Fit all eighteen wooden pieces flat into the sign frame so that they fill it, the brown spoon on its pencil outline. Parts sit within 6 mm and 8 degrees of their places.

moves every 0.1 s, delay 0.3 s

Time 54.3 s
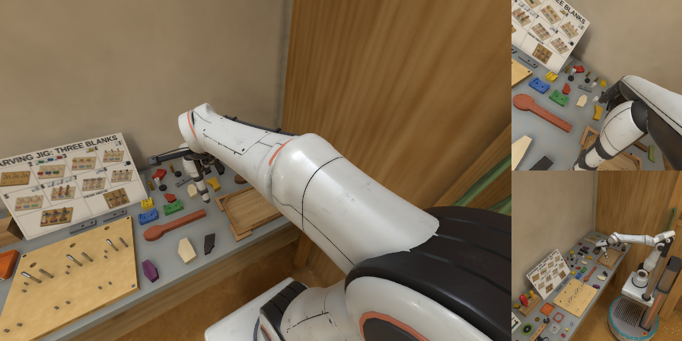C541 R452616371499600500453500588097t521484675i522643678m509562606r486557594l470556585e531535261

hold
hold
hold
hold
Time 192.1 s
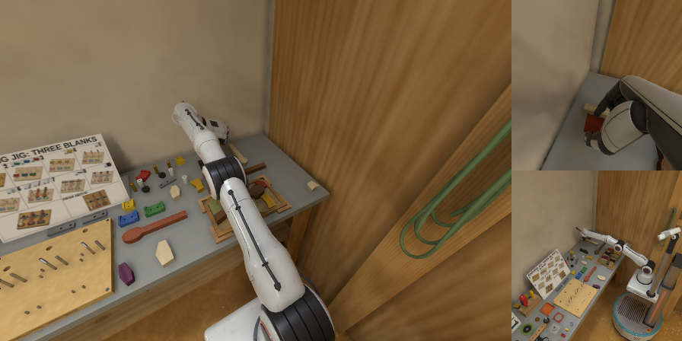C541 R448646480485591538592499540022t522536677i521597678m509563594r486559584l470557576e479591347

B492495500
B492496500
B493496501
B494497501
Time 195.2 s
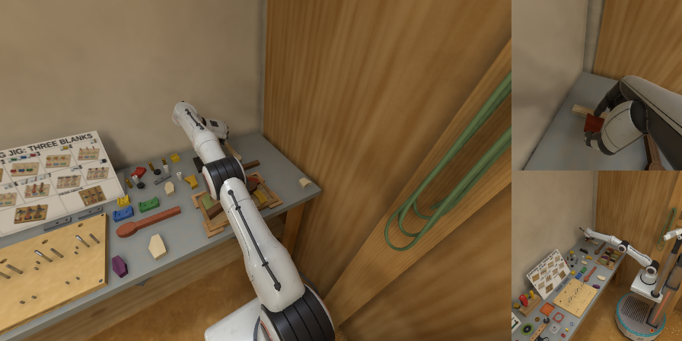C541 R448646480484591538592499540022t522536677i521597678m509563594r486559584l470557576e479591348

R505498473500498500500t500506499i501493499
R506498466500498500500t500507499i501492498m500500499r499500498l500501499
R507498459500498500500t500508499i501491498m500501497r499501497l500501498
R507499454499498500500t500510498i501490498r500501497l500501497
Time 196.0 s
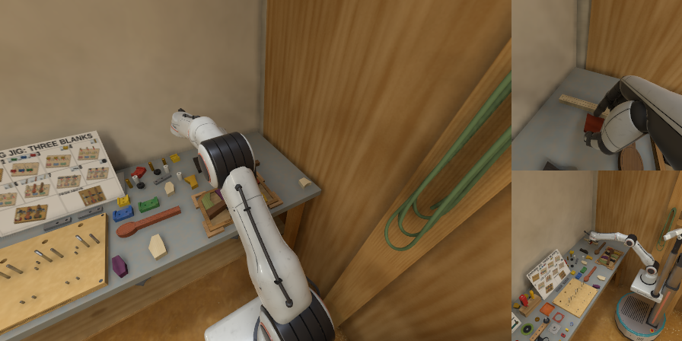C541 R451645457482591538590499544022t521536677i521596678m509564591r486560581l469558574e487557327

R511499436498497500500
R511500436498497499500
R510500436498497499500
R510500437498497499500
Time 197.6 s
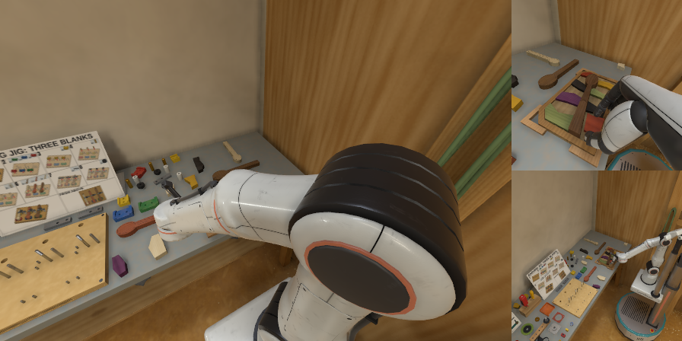C541 R464654365476591535582499558022t522537677i521596678m509564589r486561580l468560572e520533275

Rt501510498i502490498
Rt501507499i501493499
Rt500505499i500495499m500500502r500499502l501499501
Rm500499504r500499503l501499503
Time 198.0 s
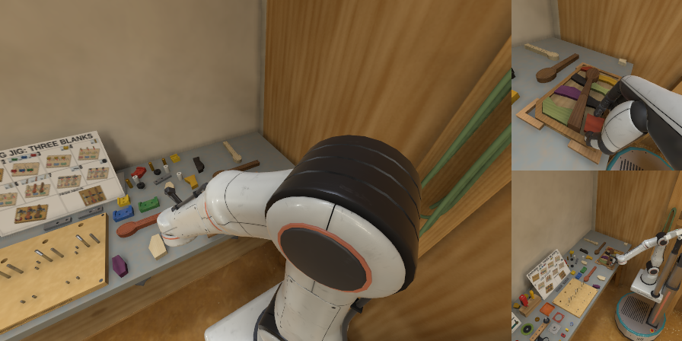C541 R464659365476591534582500558022t522537677i522596678m509564589r486561580l468560572e517533277

Rm500499504r500499503l501499503
R499500502m500499503r500499502l501499502
R497501503499501500500
R496501503499502500500
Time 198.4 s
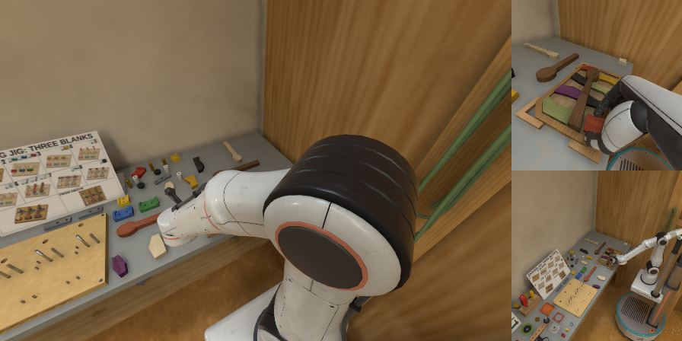C541 R464659365477591534581500558022t522536677i521596678m509563593r486560583l469558575e517533277

R496500503500502500500
R498500502500502500500
R499500502
R501501502498500503500
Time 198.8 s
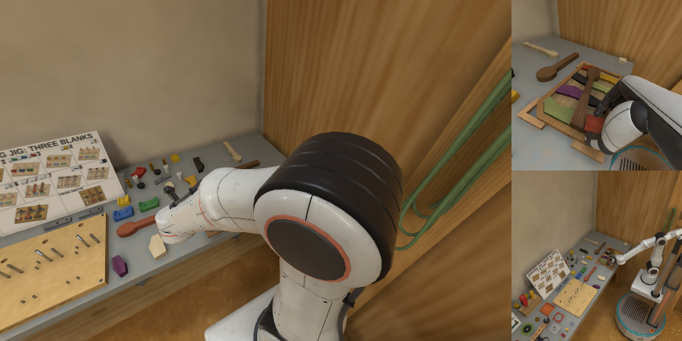C541 R462659366477591533583500556022t522536677i521597678m509562594r486559583l469558576e514533279

R502503501497500505500
R503503501496500506500t501506499m500500501r499500501l501500501
R503502501497500505500t501507499i501493499m500501500r499500500l501500500
R503501500498500503500t501506499i501494499
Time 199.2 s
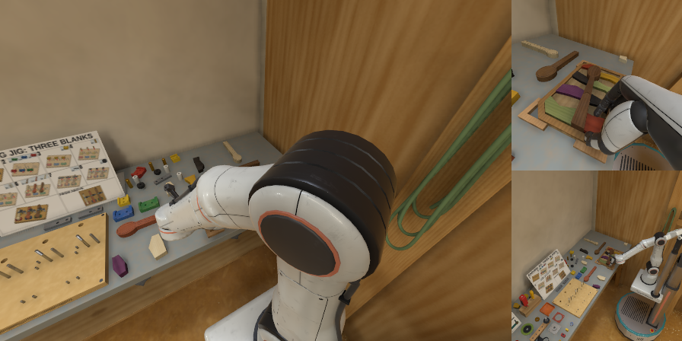C541 R462660367474591531583504555022t521536677i521597678m509562594r486559583l469558576e515533279

Rt501504499i501496499
Rt500501500i500499500m500499500
Rt500499500i500501500l500500501
Rt500499500i500501500
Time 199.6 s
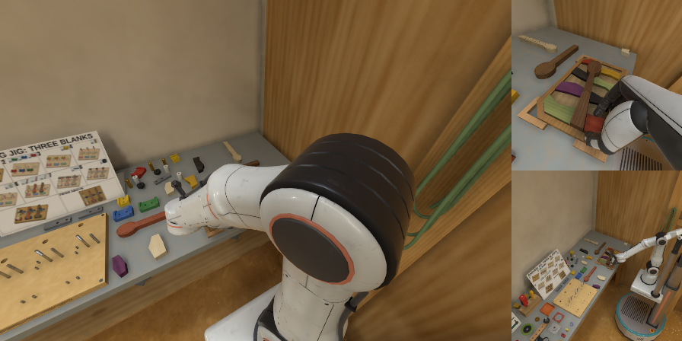C541 R462661367470591528583510555022t522536677i522597678m509563594r485559584l470558576e516533278

Rt500498500i500502500
Rt500495500i500504500m500500503r500500503l501500502
Rm500500507r500499506l501498504
Rt500498500m500500508r500498507l501498505
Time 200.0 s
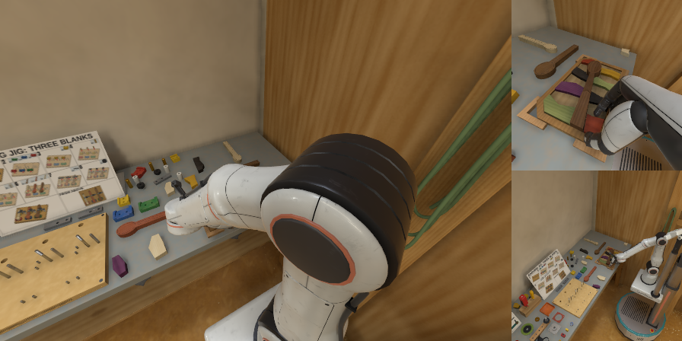C541 R462661367470591528583510555024t522535677i522598678m509562594r485559584l469558576e516533278

Rm499500507l501498504
Rm499500503r500500503l501500502
Rm500500503r500500502l501500502
Rr500500502l500500502
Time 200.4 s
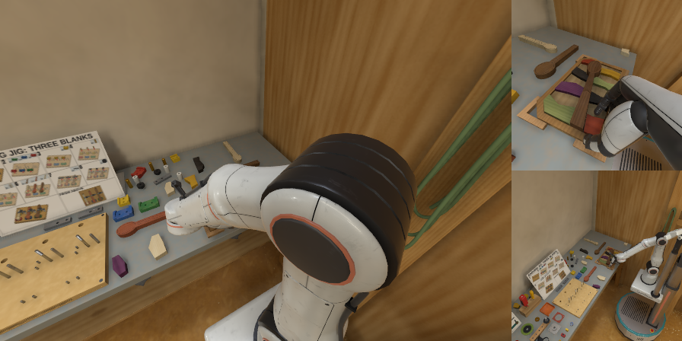C541 R462661367470591528583510555029t522531677i522602678m509562602r485557591l470555582e516533278

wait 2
R501493500
R501486500
R503479501
R507476504499500499500t500499500
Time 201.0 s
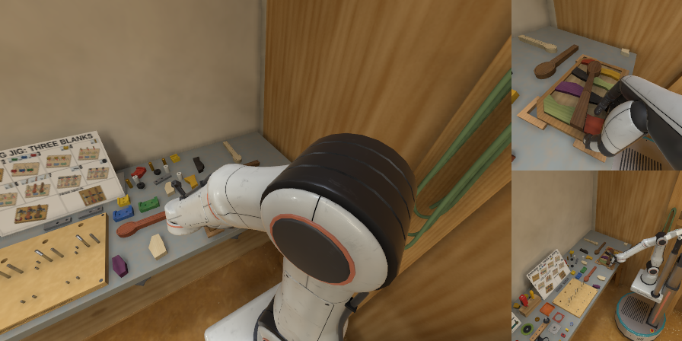C541 R462661367470591528583510555029t522531677i522602678m509562605r486557594l469555584e517533277

R523480514498501497500
R540489524497501495500
R550496530497501494500
R554498531497502493500
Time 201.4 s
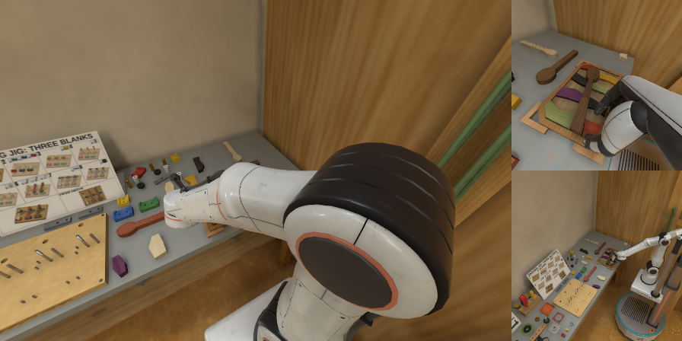C541 R465652368471592528583510555030t522531677i522602678m509561605r486557594l469555584e523533273

R555499531498502492500
R554499531498502492500
R554500531498503491500
R555500532498503491500
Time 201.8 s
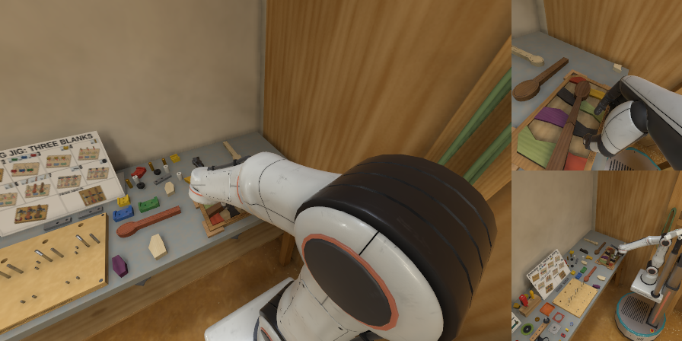C541 R486650381479595522584506553030t522530677i522602678m509562605r486557594l469555584e522533272

R553500531498502491500
R553500531498501491500
R554500531498501491500
R555500532498502491500
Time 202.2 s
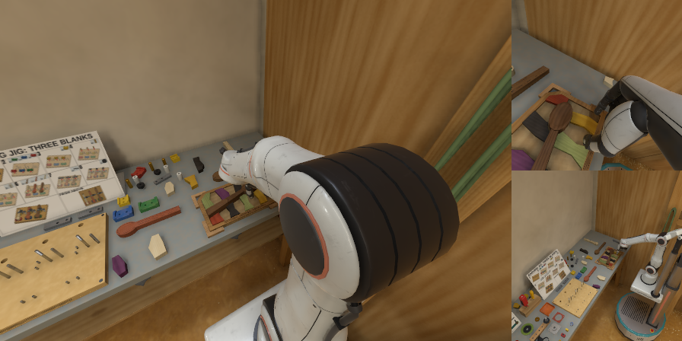C541 R510650394489598518586500551030t522530677i522602678m509562605r486557594l469555584e518533280

R554500532498502491500
R554500531498501491500
R552503530498501491500
R547507527498501492500
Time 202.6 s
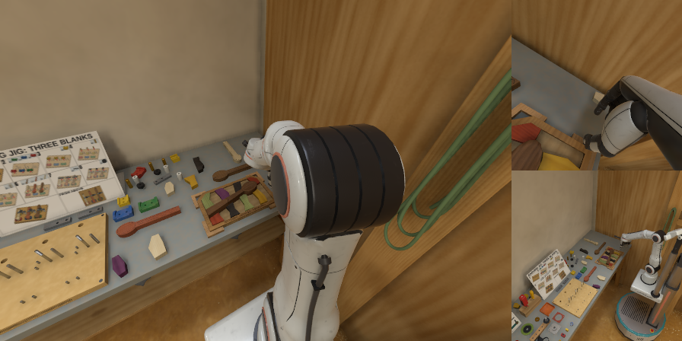C541 R534650407500599513586493551030t522530677i522602678m509562605r486557594l469555584e518535293

R534512520499500494500
R519513511501500496500
R507509504
hold
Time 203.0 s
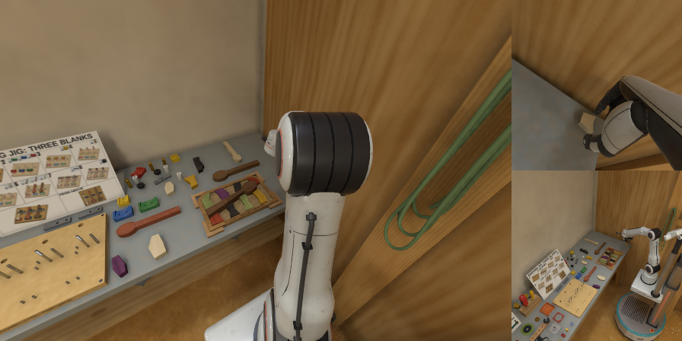C541 R555652419510599507585488551030t522530677i522602678m509562605r486557594l469555584e520538306

hold
R500499499500500499500
hold
hold
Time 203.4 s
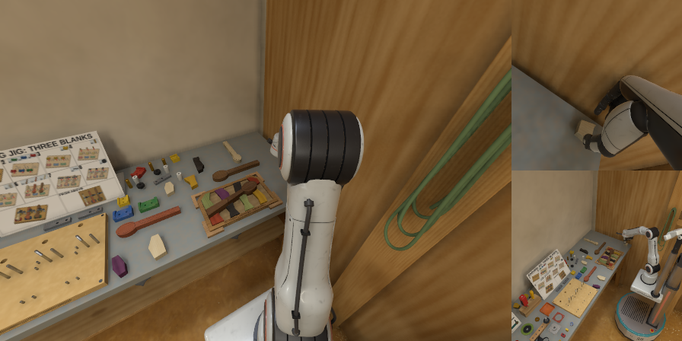C541 R558655421512599508585485551030t522530677i522602678m509562605r486557594l469555584e521539308

hold
hold
hold
R499499499
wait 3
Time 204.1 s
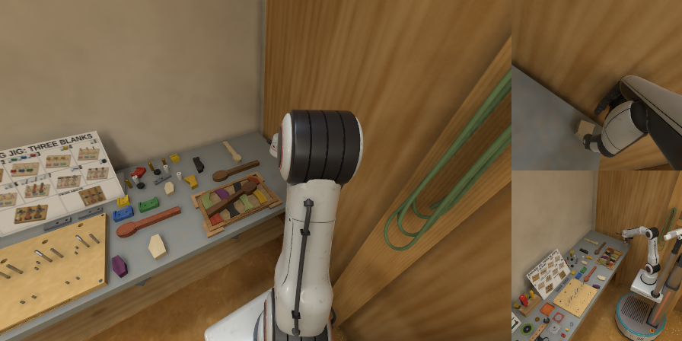C541 R559655421513599508585485551030t522530677i522602678m509562605r486557594l469555584e521539309

R500506499
R500512499
R500514499501500500500
R500512499
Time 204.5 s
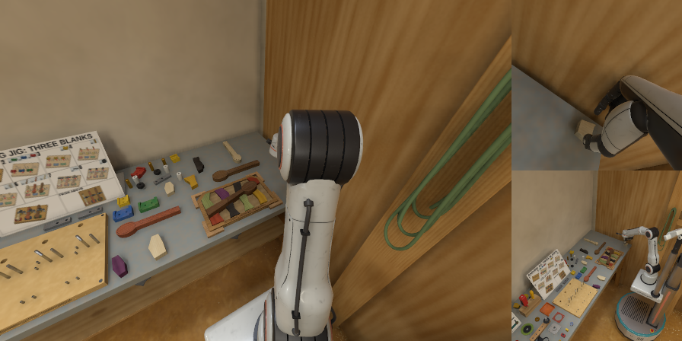C541 R558656421513599508585485551030t522530677i522602678m509562605r486557594l469555584e521540309

R500510499
R499507499500500500500
R498503498499500501500
R497501497498500502500
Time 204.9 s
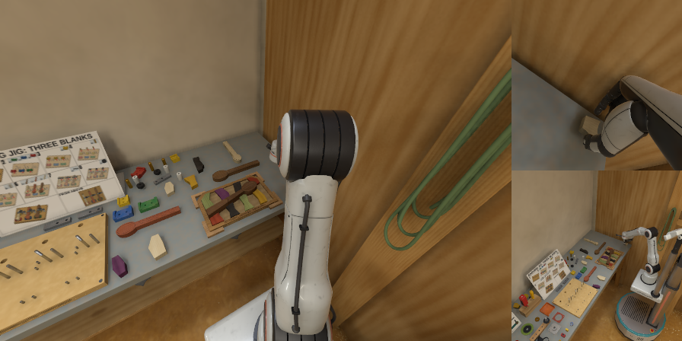C541 R558662421513599508585484551030t522530677i522602678m509562605r486557594l469555584e521541312

R495501496498500504500
R494501496497500506500
R493501495496500506500
R493501496497500506500
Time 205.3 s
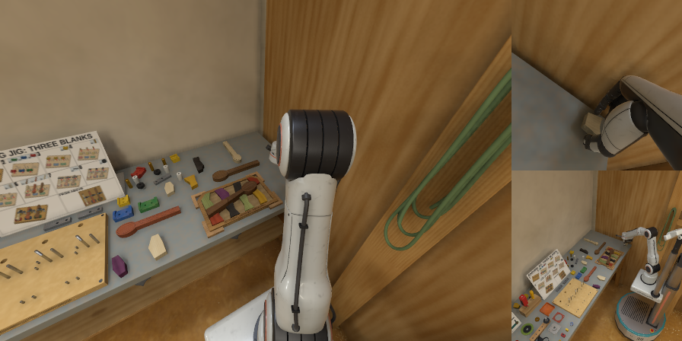C541 R557664420510599506585488551030t522530677i522602678m509562605r486557594l469555584e521541312

R494501496497500505500
R496500497498500504500
hold
hold
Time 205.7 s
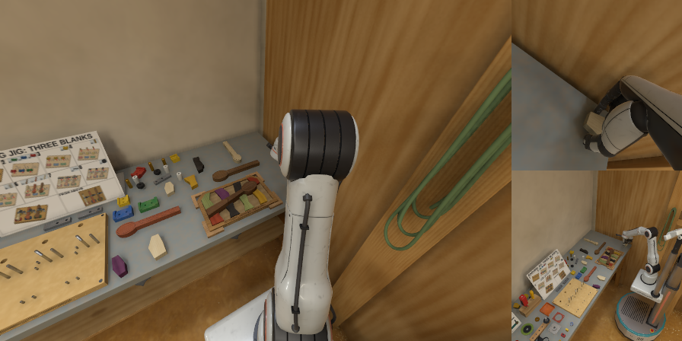C541 R553665418502600501586498551030t522530677i522602678m509562605r486557594l469555584e521541312

R501499500
R502499500
R502499500
hold
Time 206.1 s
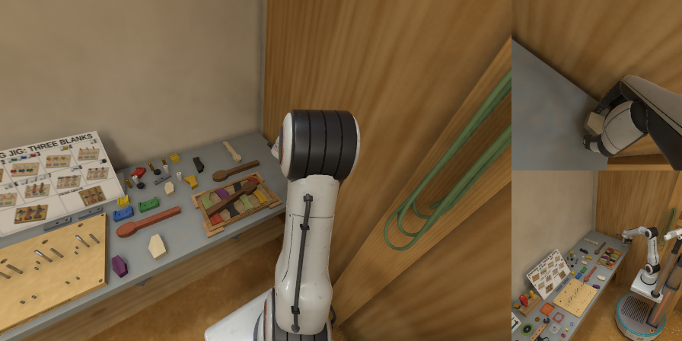C541 R553665418500600501586500551030t522530677i522602678m509562605r486557594l469555584e521541312

hold
hold
R500498499500501500500
R501496498
R502496498499501500500
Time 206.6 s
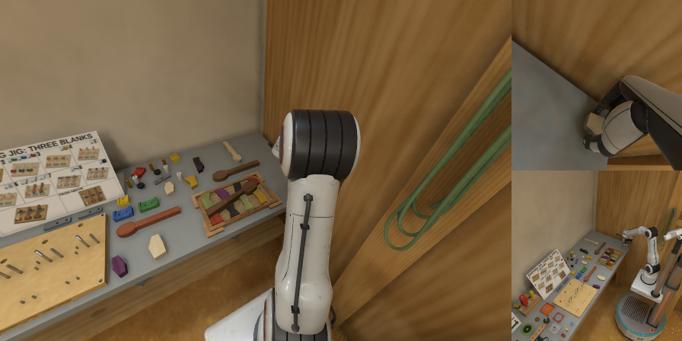C541 R553665418500600501586500551030t522530677i522602678m509562605r486557594l469555584e522541312

R502497498
R500498499500501500500
hold
hold
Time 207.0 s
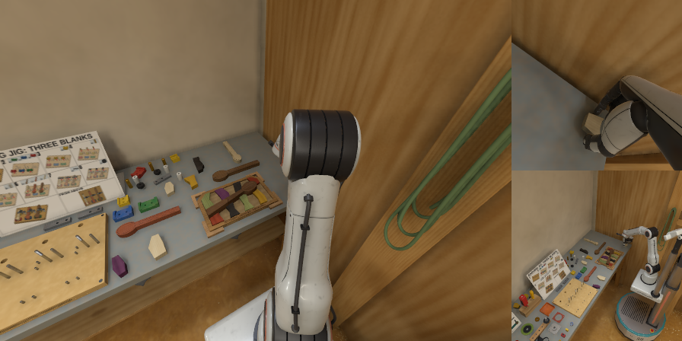C541 R554663417500600500587500550030t522530677i522602678m509562605r486557594l469555584e522541311

Rt500505500i500497500
Rt500507500i500494500
hold
Rt500506500i500494500
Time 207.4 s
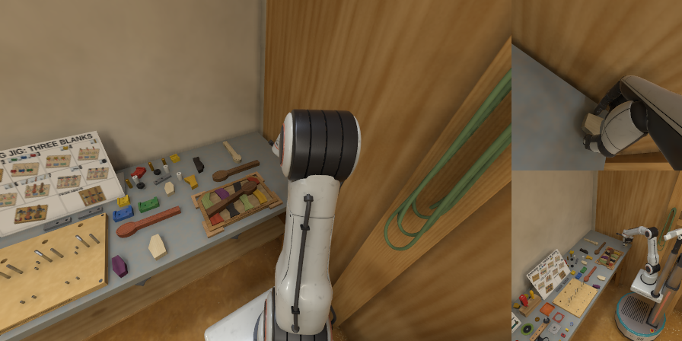C541 R554663417500600500587500549029t522531677i522601678m509562605r486557594l469555584e522541311

Rt500502499i500497499
Rt500506498i500494498m500500498r500500498l501501498
Rt500509498i500491498m500499495r500500496l501501496
Rt500509498r500500496
Ri501492498m500500495r500500496l501501496
Rt501509498m500500495r500500496l501501497
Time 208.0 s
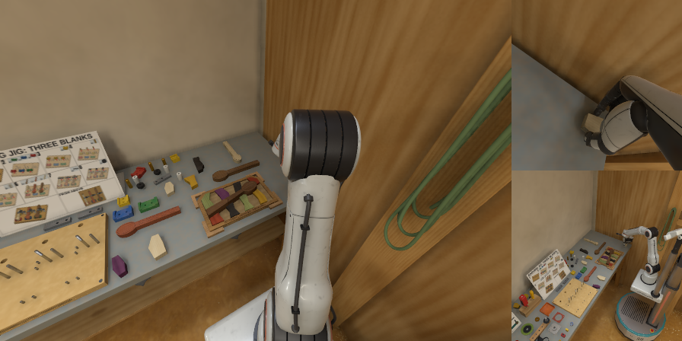C541 R554663417500600500587500549021t522537677i522597678m509562604r486557592l470556583e522541311

Ri501491498m500500496r500501496l501501497
Rm500500496r500501496l500501497
R500494499m500500496r500501496l500501497
R498486499t500509498m500500496r500501496l500501497
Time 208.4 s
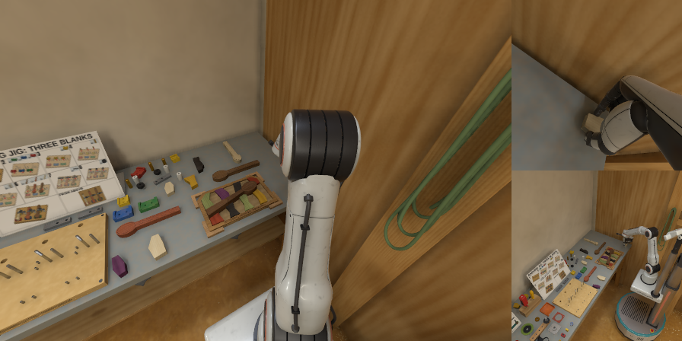C541 R554663417500600500587500549020t522537677i521597678m509561597r486557587l470557578e522541311

R487474500499500501500t500510498i501490498m500501497r500501496l500501497
R474467501i502490498m500501497r500501497
R457470503498501502500i502489498m500502498r499502498l500501499
R443480503497502504500t501511498m500502498
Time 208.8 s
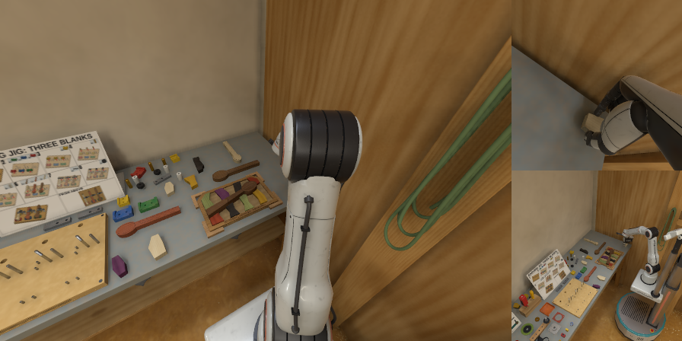C541 R553659417500600500587500549020t521538676i521597678m510561592r486559582l469558574e521539309

R437490503496502504500r500502499
R436495503496502504500
R436498503496502505500
R437500503496501505500
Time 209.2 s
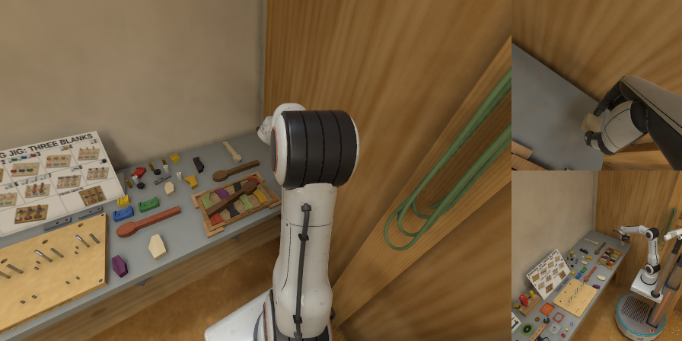C541 R533649419496600498588505547021t521538677i522596678m509564589r485560580l469560572e516539307

R439501503497501505500
R442502502497501505500
R455504501497501504500
R472508501498501504500
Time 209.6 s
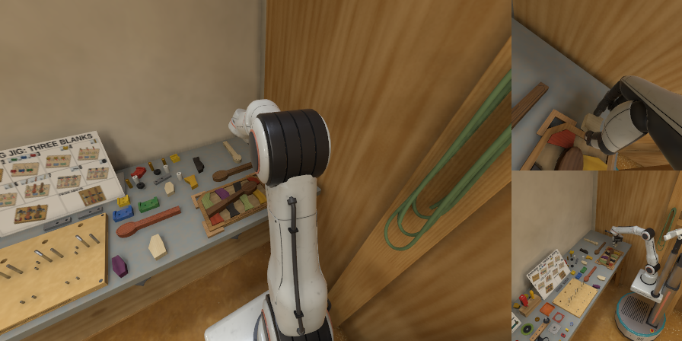C541 R506648420491599493589511544021t521538677i522596678m509564589r486561579l469560572e508542313

R488512500
R497514499
R500512499
R500508499
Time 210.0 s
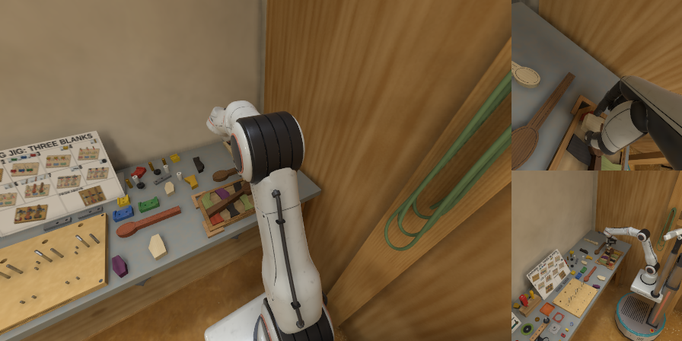C541 R489651421487599490589516542021t521538677i522596678m509564589r486561579l469560572e504546318

R501503500
hold
R501499499
hold
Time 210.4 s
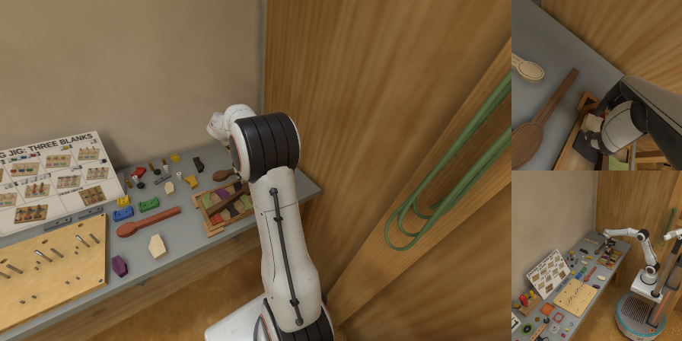C541 R488655421486598490589517542021t521538677i522596678m509564589r486561579l469560572e503546319

hold
R501499497500502500500
R501499495500503500500
R501499495500503499500
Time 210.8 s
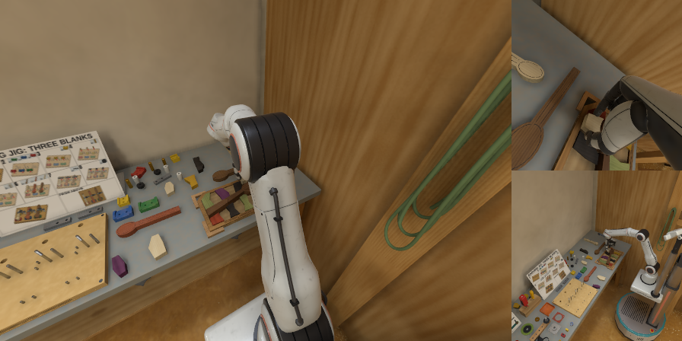C541 R489656421485598490589517542021t521538677i522596678m509564589r486561579l469560572e503546319

R501500496
R500502498
R500504499
R500504499
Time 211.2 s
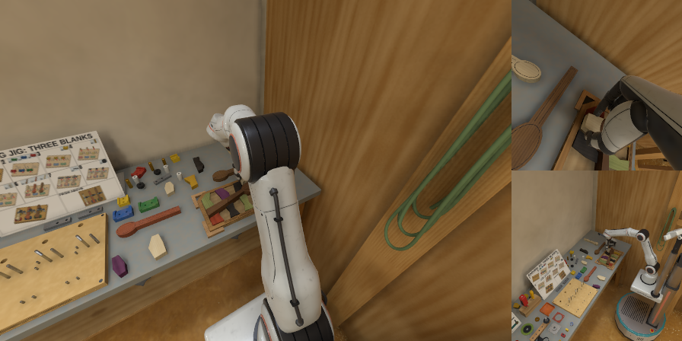C541 R489656419486599491591517539021t521538677i522596678m509564589r486561579l469560572e503546319

R501502499
R502500499
R503499499500499501500
hold
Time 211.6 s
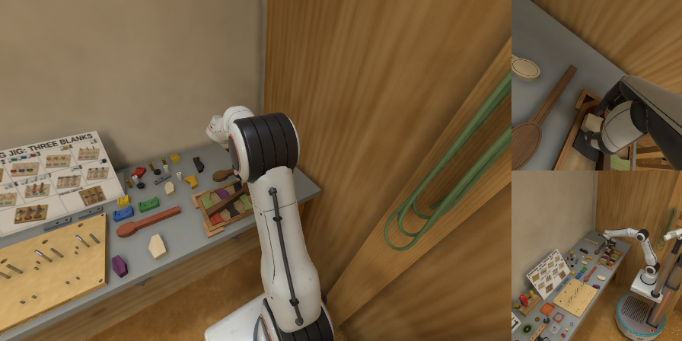C541 R489657419486599490591517539021t521538677i522596678m509564589r486561579l469560572e503546319

R502499499501499500500
R500500499502500497500
R498501498504500495500
R497502497505500494500
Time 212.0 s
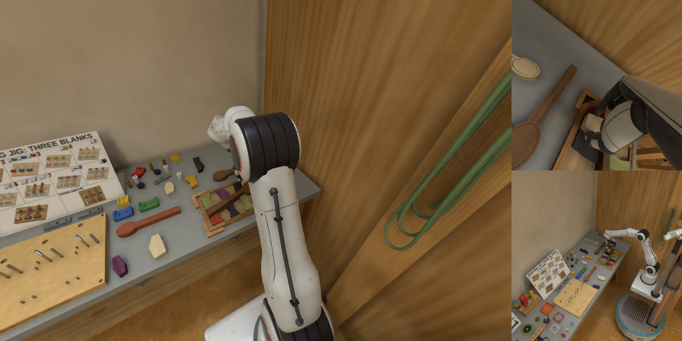C541 R489657419485598490590517540021t521538677i522596678m509564589r486561579l469560572e503546319

R497501497505500493500
R498501497504500493500
R498502497504500494500
R498501498503499497500
